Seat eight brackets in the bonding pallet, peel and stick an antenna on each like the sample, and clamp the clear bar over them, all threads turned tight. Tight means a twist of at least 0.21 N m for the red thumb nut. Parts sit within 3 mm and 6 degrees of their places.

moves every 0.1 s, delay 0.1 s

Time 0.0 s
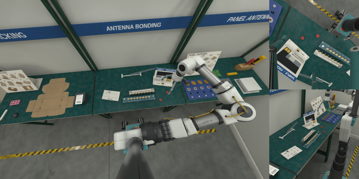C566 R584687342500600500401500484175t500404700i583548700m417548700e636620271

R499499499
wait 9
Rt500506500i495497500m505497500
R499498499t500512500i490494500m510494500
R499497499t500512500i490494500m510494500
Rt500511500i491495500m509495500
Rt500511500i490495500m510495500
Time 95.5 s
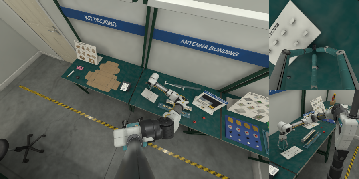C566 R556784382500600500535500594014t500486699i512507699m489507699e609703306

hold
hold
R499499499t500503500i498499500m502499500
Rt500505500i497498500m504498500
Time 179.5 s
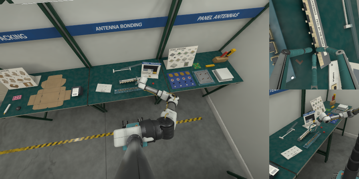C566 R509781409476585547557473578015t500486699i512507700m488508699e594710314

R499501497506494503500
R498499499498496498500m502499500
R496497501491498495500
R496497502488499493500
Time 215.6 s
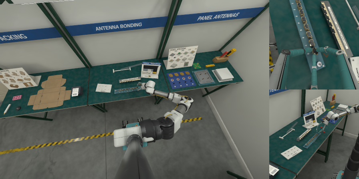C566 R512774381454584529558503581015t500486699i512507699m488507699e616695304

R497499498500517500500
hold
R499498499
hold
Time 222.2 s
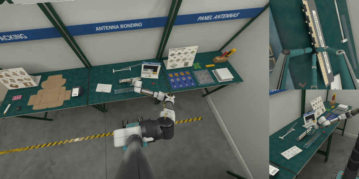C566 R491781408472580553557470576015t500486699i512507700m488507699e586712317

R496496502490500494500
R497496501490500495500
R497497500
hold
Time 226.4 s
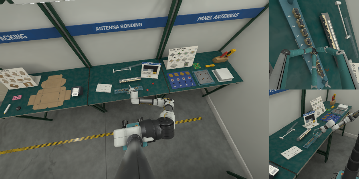C566 R485775376478578559568469566015t500486699i512507700m488507699e587720308

R499504499
R499509499500501500500
R499511499
R499509499
R499507499
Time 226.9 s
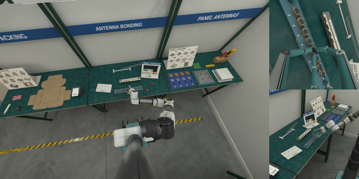C566 R485777376479578559568469566015t500486699i512507700m488507699e587721307

R500506499
R500506499
R500505499
R499504499
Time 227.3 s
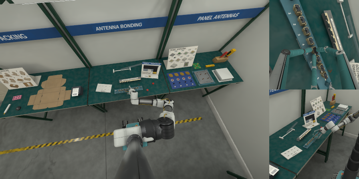C566 R485779376479578559569469566015t500486699i512507700m488507699e586722306

R499503499501500500500
R499502499504500501500
R500503498508500502500
R501504497511500504500e509506485
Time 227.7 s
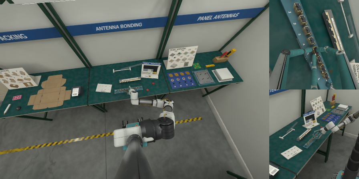C566 R485781377479577560569468565015t500486699i512507699m488507699e586723306

R501504496512500504500e510506483
R502502495510500503500e510504487
R502499495
R502497495
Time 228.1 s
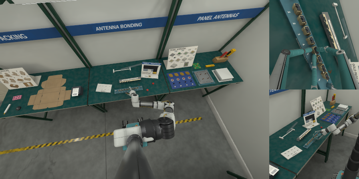C565 R485781377476569568570464561015t500486699i513507700m489507699e588725301

R502495494
R502493494
R502491495
R501488497501500501500
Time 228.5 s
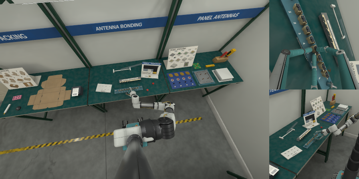C566 R486780375476567570570463561015t500486699i512507700m488507699e590725300

R501488497
R500490498502500501500
R500494498501500500500
hold
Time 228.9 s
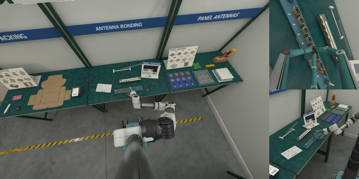C566 R487777374475566570571463560015t500486699i512507700m488507699e591724300

hold
hold
R497494503495497498500
R495490506489494495500
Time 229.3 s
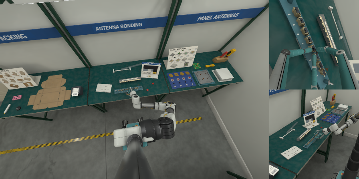C566 R487776374475566571570463560015t500486699i512507700m488507699e591724299

R494490508487492494500
R494493507487492495500e498480526
R496497503491495497500e500485518
hold
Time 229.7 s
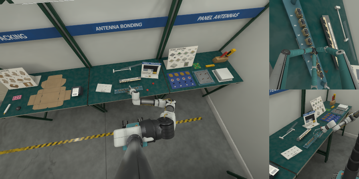C566 R485775376474576560564467570015t500486699i512507700m488507699e591720306

R498499499498499499500
hold
hold
hold
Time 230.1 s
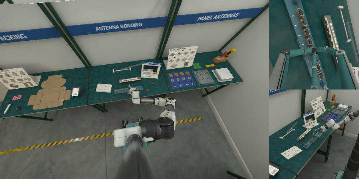C566 R485775376474578557562469572015t500486699i512507700m488507699e590718309

R499504500500502500500
R500509500500504500500
R500511500500504500500
R500510499500503500500
R500508499
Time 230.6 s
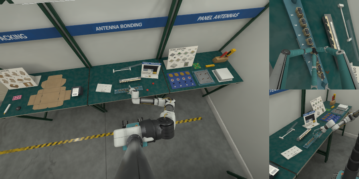C566 R485777376475578558564469570015t500486699i512507700m488507699e589719308

R499506499
R499505499
R499505499
R499504499
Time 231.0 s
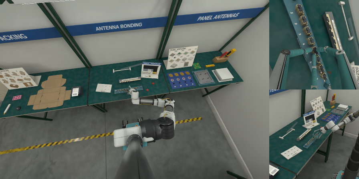C566 R485779376476578558565469569015t500486699i512507700m488507699e588720307

R499504499501500500500
R500503498504500502500
R500504497508500503500
R501505497511500504500
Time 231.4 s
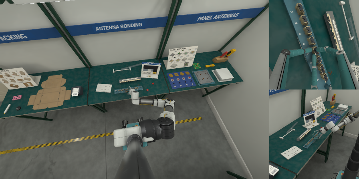C566 R485781377476577559565468569015t500486699i513507700m488507699e588721306

R501504496512500505500
R502502496509500504500i498499500
R502499495e509500492
R503496495
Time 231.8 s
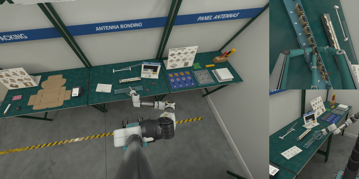C565 R485781376472569567567464565016t500486699i514508700m489507699e591724301

R503494494i497499499
R502492495
R502490495501500500500i500500499
R501488496i501500500
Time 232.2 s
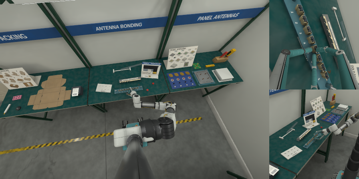C566 R486780375472567568567463564014t500486699i511507699m488507699e592723300

R501488497502500500500
R501490498
hold
hold
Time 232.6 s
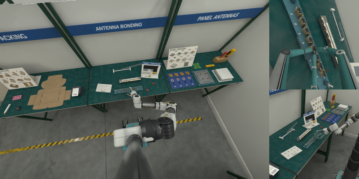C566 R487777374472566569567463564015t500486699i512507699m488507699e594723299

hold
hold
R498495511501499501500
R496492525502497501500e501491512
R495490542502496501500e499486519
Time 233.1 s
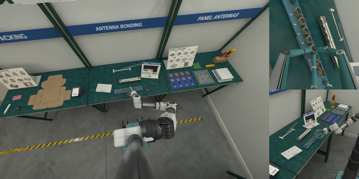C566 R487776375471566569567463564015t500486699i512507699m488507699e594723300

R494492554503494501500e497484524
R494496560503494501500e493485524
R494501560503494501500e491488522
R496507551503495501500e490493516
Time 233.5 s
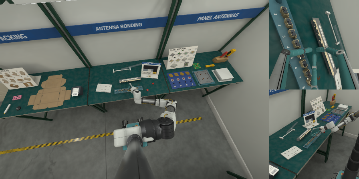C566 R485774389467564569564461566015t500486699i512507699m488507699e592719306

R497512537502496501500e490497510
R498511521e494500504
Re497500501
hold
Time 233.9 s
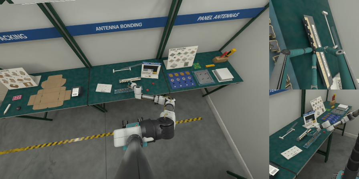C566 R484777403463562569562461568015t500486699i512507699m488507699e589717310

R499500500
hold
hold
R499503500501500500500
R499507501
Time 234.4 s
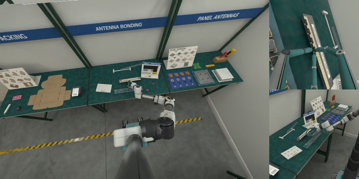C566 R484778404463562569562461568015t500486699i512507699m488507699e588718310

R498509501
R497508501
R497506501
R496504502
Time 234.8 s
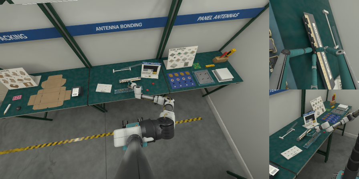C566 R483780405463561570562460568015t500486699i512507699m488507699e587719309

R497502502
R497501502
hold
R498499500
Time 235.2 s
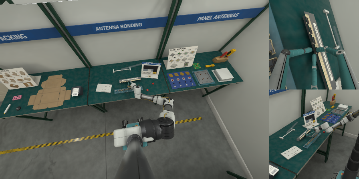C566 R482782406463561570562460568015t500486699i512507699m488507699e585720309

hold
hold
R498497501494500497500
R497495502487500494500e495476529
R496493504483500491500e491468537
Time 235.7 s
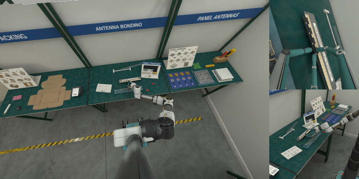C566 R482782406463562569561461568015t500486699i512507699m488507699e585719310

R496495503482500490500e488468537
R497495501484500491500
R497495500486500492500
R497495501488500493500
